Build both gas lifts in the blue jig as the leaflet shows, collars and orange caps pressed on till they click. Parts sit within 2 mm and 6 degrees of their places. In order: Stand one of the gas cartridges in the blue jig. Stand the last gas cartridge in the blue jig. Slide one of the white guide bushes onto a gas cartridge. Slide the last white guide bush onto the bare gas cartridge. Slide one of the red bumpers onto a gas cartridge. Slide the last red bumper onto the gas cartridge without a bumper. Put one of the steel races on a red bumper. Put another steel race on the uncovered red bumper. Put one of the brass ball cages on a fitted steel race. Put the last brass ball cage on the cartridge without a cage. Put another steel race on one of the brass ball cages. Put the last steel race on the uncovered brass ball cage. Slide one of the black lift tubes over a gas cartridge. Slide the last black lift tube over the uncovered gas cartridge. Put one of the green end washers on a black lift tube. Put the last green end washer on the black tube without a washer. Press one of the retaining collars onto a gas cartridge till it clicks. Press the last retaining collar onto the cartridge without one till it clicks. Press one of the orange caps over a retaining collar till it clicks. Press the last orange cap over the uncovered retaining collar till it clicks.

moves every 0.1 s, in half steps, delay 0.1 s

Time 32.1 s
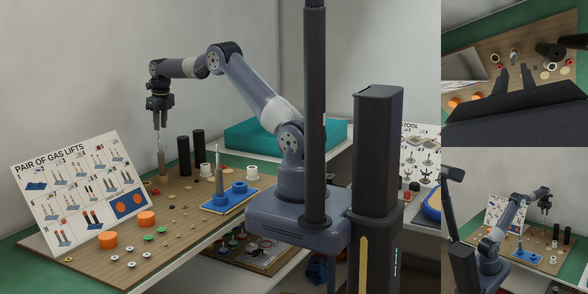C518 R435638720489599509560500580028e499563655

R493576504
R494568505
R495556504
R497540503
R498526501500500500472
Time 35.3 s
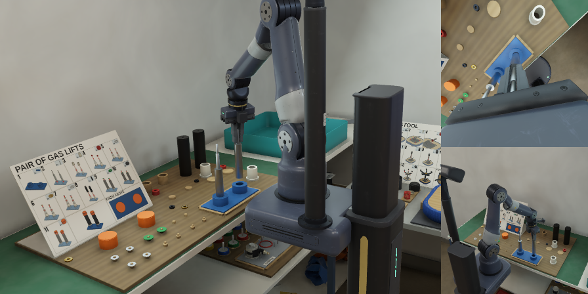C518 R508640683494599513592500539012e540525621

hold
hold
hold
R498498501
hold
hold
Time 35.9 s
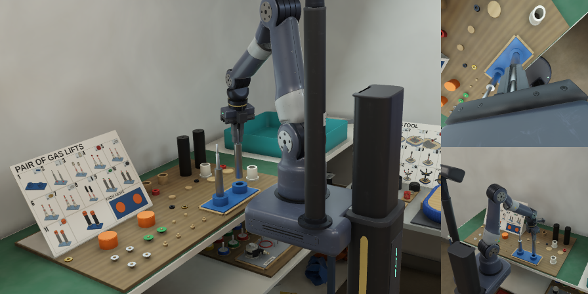C518 R507640684495599513592500539012e540525621

hold
R502514499499500498500
R500530497496500498500
R500530497
R502518499
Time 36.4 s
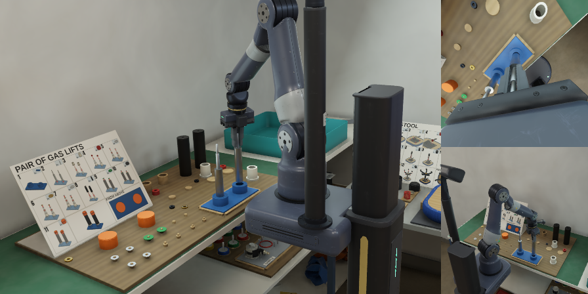C518 R507645683495599511592500539012e538527625

R502512499
R502510499
hold
hold
R500498500
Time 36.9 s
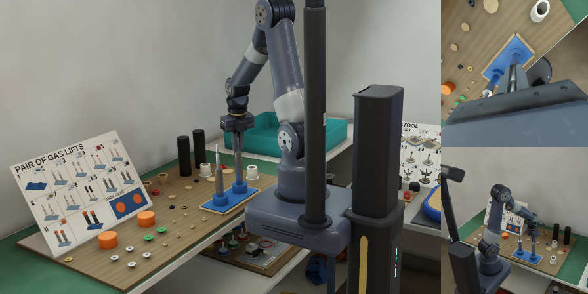C518 R507648683495599511592500539012e537527626

hold
R500500500
R502514499
R502530499
R502542499
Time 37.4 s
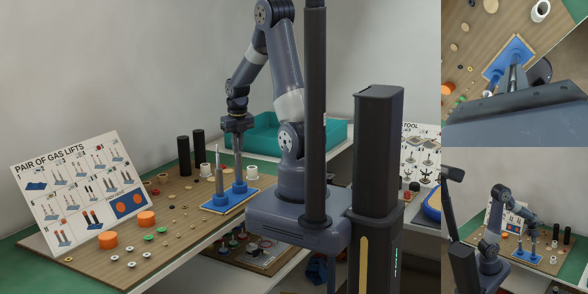C518 R507650683495599511592500539012e536528628

R502544499
R502538499497500500500
R502530499
R502514496
R502504496499500498514
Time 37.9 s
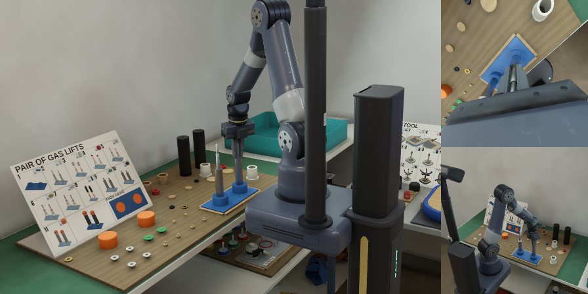C518 R507654684495599511592500539012e534529631

R502502496
hold
R500500500
hold
hold
R500482506500506500500
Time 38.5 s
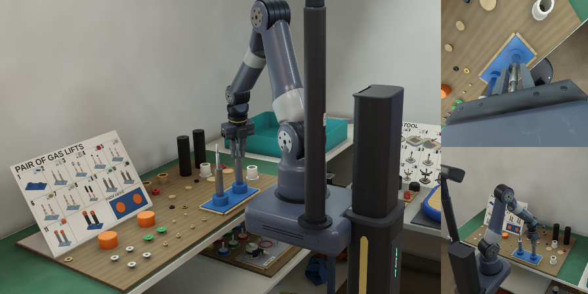C518 R507655683496599511592500539026e534529631

R499466514497516500500
R497464530493532498500
R493474543487546498531
R485484550483560499500
R481490551480568499500
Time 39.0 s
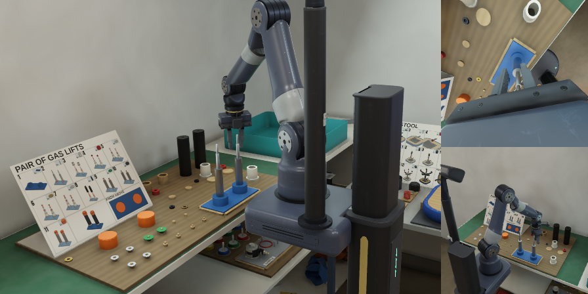C518 R505647692499600503600501505037e534531635

R479500545480572502500
R477510541480574504500
R476516537481572509500
R472520535481572512500
R472524535483574515500
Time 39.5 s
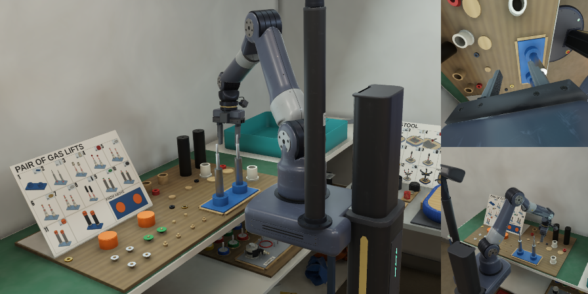C518 R498650703490599486581500441057e530540650

R471526536485572516500
R469528541487570519500
R467532545490570519500
R469534546493568519500
R467534550496568520500
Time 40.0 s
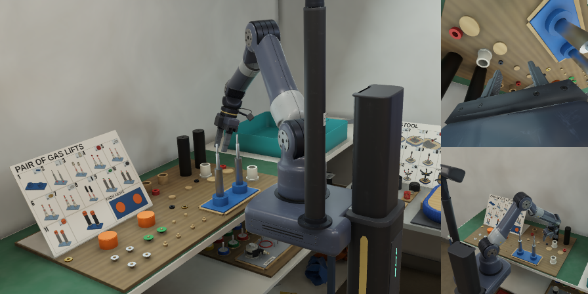C518 R490657714468594488534500406057e530546659

R467536556499568520500
R469536556500564518500
R473534551503558516500
R477528544505548512500
R484520533505534509500
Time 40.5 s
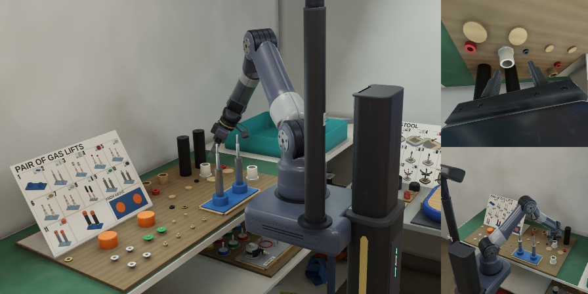C518 R482668729452587513472499404057e528555667

R489514523504522507500
R495506510503510503500
hold
hold
hold
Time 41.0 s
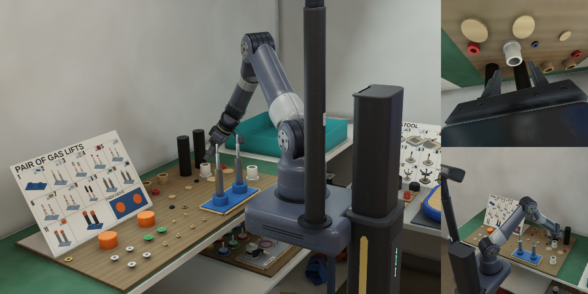C518 R480670732451585520462500407057e527556668

hold
hold
R500498497
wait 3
R490518504
R481538509
R475546511
R478538509
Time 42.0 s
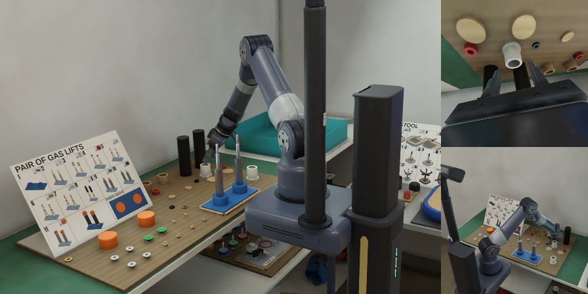C518 R477675734451585520462500407057e524562671

R484528506
R490520504501500502460
R494510502501500502460
R499500498500500500460
R500498497500500500460
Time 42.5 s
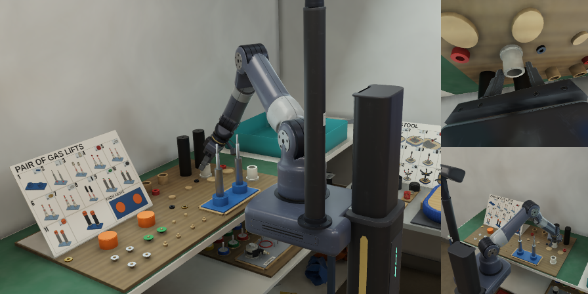C518 R473682735451585520462500407040e522566673

R502498499500500500490
R502498499500500500490
R502494499500500500490
R502470499
R500442497500496500500
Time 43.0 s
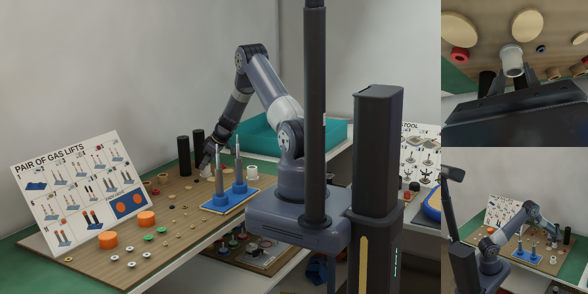C518 R474681735451585520463500407039e522565672

R502412493500490500500
R502390490500486500500
R504376483500480500500
R503376476500476500500
R505380466500470500500
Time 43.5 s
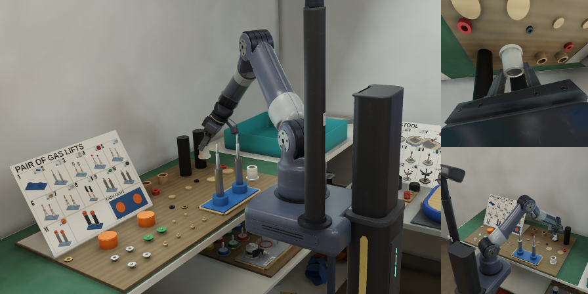C518 R474654732449585514474500403039e528549661

R507388457500464500500
R509396447500458500500
R510408435498454501500
R513422424497448500500
R514438416499444498500
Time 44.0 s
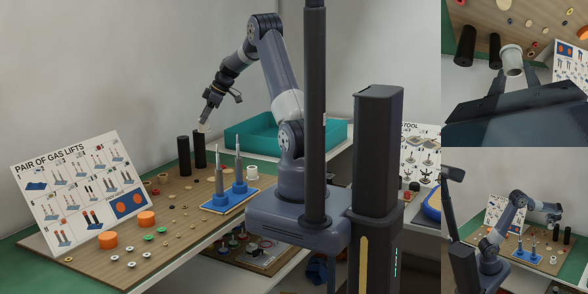C518 R476626719447585494511500401039e533538649

R515456407500440500500
R518472402498438501500
R518484402498436501500
R519494401497436500500
R521498399499438498500
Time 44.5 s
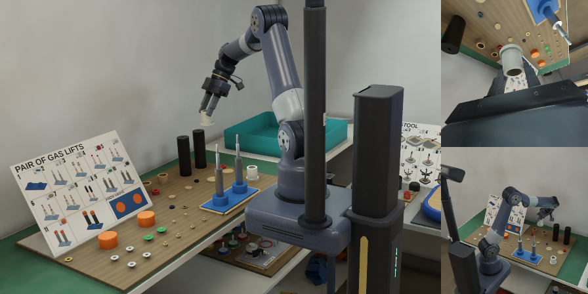C518 R480617694459585468562501422039e534533640

R521500402500436500500
R522502404498436501500
R522504406497434500500
R521504412499434498500
R522506419500436500500
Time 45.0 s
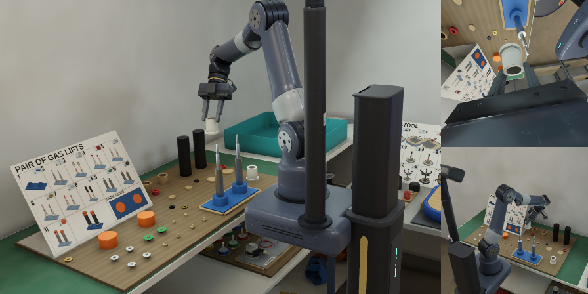C518 R486618668484585450595500470039e533530631

R518508439498444501500
R514514461498452501500
R508532482499468498500
R503552495500484500500
R501564502
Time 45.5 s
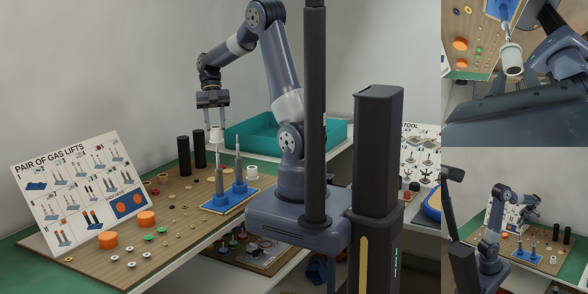C518 R489623656507585447599500512039e529530630

R501566502
R502556499
R502542499
R502522499
hold
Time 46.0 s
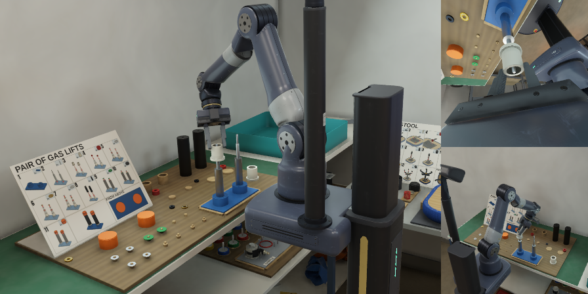C518 R489638656507585447599500513039e524534636

hold
R501518502503500500500
R501538502504500499500
R502536499503500500500
R502522499
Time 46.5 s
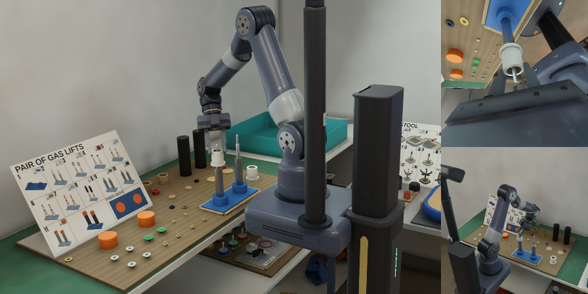C518 R489643657507586449599500513039e523535638

R503516500
R503512500
R502514499
hold
hold
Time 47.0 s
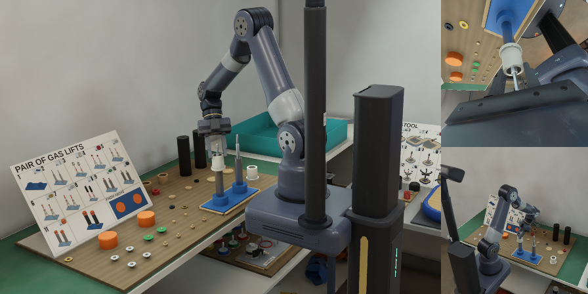C518 R490645657507586449599500513039e522536638

R502492499
R502472499
R502460499497500500500
R500466500496500498500
R500480500
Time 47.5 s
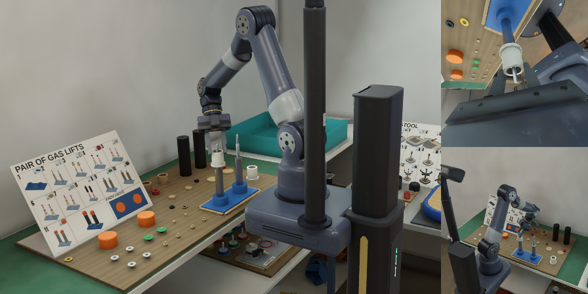C518 R490640656507585448599500513039e524534636

hold
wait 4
R501500502
hold
hold
hold
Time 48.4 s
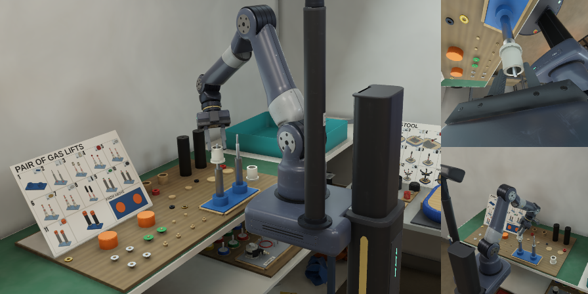C518 R489638657507585448599500513039e524534636

R503520500500500503500
R504536502
R504534502
R501524502
R502516499
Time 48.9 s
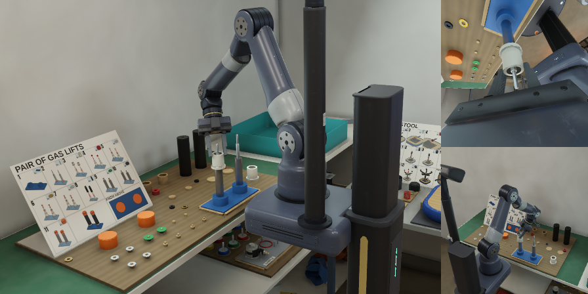C518 R490645657506585447599501513039e522536639

R502512499
R502508499
hold
hold
hold
R500524500
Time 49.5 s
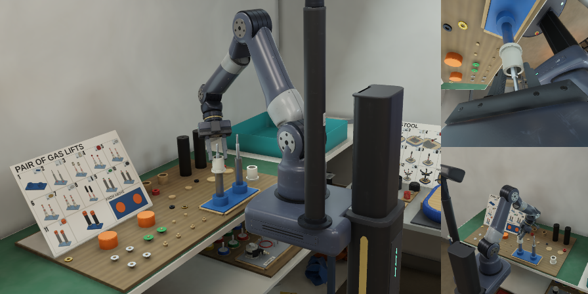C518 R490647657506585448599501513039e521537640

R500550500
R502566499
R502570499
R502568499
R500560500
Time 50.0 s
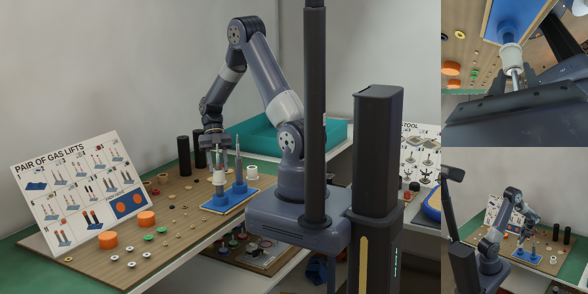C518 R490662657507585447599501513039e515545648

R500544500
R502526499500500500516
R502510499
hold
hold
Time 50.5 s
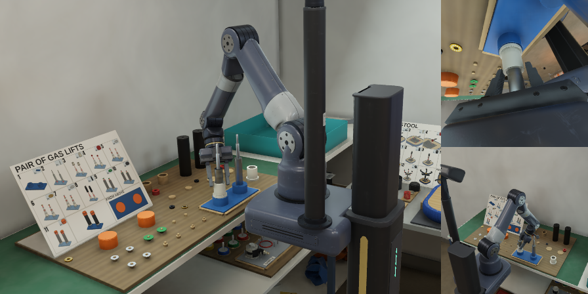C518 R490671657507585447599500513051e512549652

hold
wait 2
R499476514
R496454532501498502500
R492448558508494503500
R487454576514486504500
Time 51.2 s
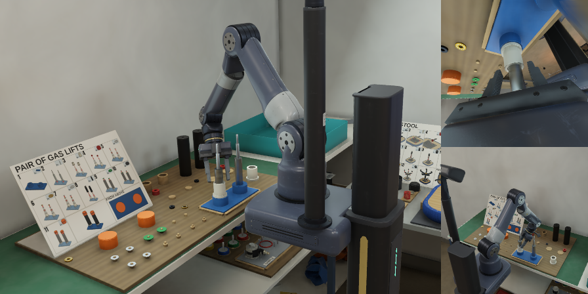C518 R489664662507585448599501514055e515546650

R487456591515476502500
R493454604513468502503
R508454603506460500500
R519456595499454498500
R533456586492448494500
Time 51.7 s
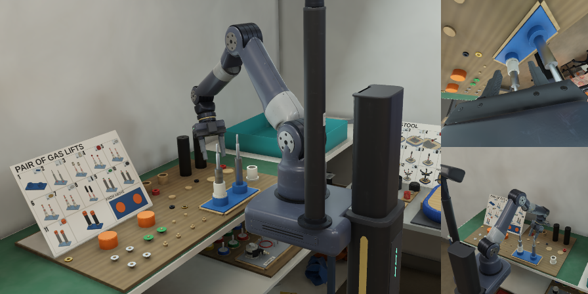C518 R488652688517590460591501542058e515550655

R546458577488444489500
R557464567484442485500
R563466559482442479500
R566474557483440475500
R567486555487436477500
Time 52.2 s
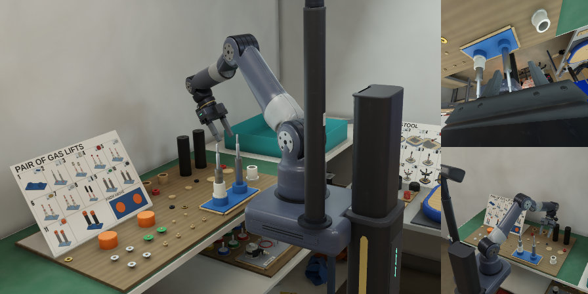C518 R501642707549580465557500582058e512559663

R565512550493434483500
R558540542498434491500
R545570530501442504500
R532592515502450514500
R517596501502462520500
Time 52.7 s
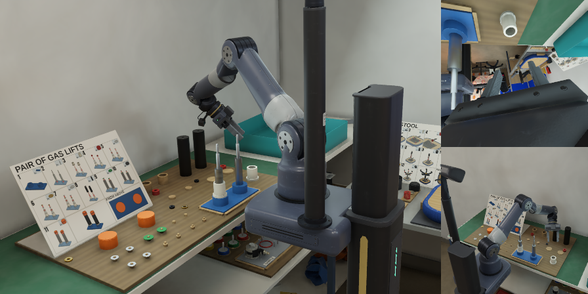C518 R515652719566575496505501600058e513558662

R508586493501474523500
R501564492499486520500
R501542492499492514500
R500520494501496507500
hold
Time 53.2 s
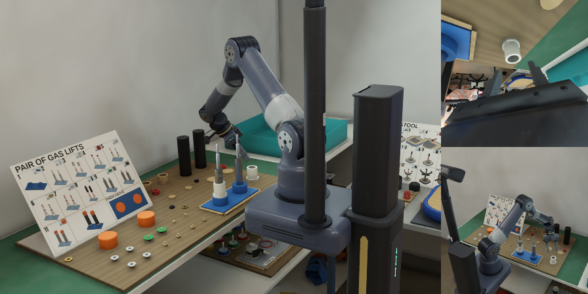C518 R517670718553584507487500599058e514558663

hold
hold
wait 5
R514518501
R525538502
R530544503
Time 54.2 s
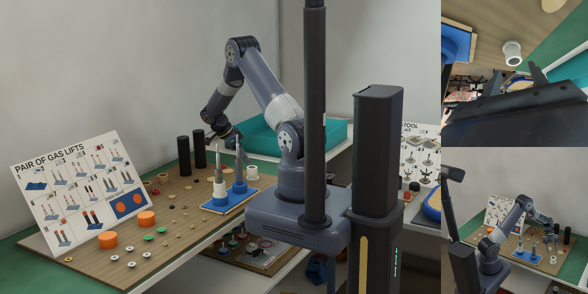C518 R518673718553585507487500599058e515560665

R527540503
R520530501
R514520498500500500460
R507508499500500500460
R503502500500500500460
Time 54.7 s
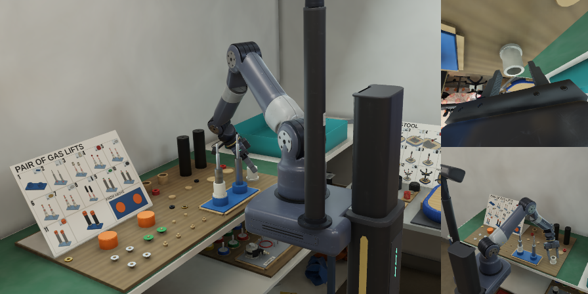C518 R524681719553585507487500599053e516564669

R502500499500500500460
R502498499500500500460
hold
R500494497
R499472496
